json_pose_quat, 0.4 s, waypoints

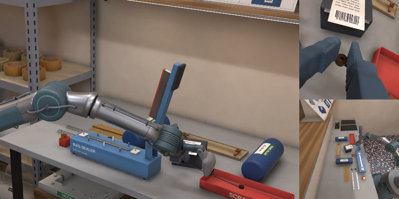R 368 -736 95, 79 -6 -61, -4 -100 4, 15. Base. Camera -1103 -1044 854, 90 27 -34, 31 -95 4
{"arm": {"position": [0.368, -0.736, 0.095], "rotation": [0.028, 0.897, -0.011, 0.441], "gripper": 0.015}, "base": [0.000, 0.000, 0.000]}

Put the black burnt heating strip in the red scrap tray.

{"arm": {"position": [0.367, -0.735, 0.096], "rotation": [0.026, 0.898, -0.013, 0.439], "gripper": 0.000}, "base": [0.003, -0.017, 0.000]}
